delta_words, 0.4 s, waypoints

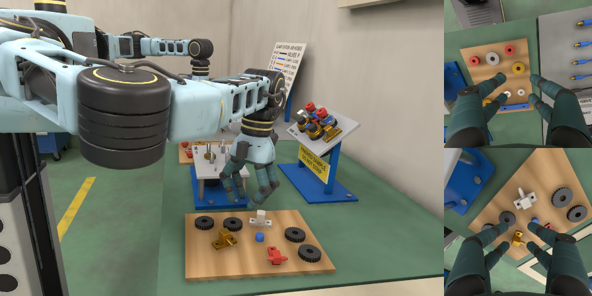R 60 302 542, -8 99 -8, 81 2 -59, 29, tips 18 -22 131, 19 23 131, -19 22 131, -19 -22 131. L -71 254 1074, 0 100 0, 1 0 100, 36, tips 19 26 131, 19 -26 131, -19 -26 131, -19 26 131. Base. Camera 392, 1 34 94, 100 -3 0

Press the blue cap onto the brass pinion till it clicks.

R right 20 down 33 near 45 tipnear 2 ccw 3 open 1t500500500i500500500m500500500r500499499 L away 1 tipaway 0 close 1t500499500i500501499m500501499r500499499 B500500500
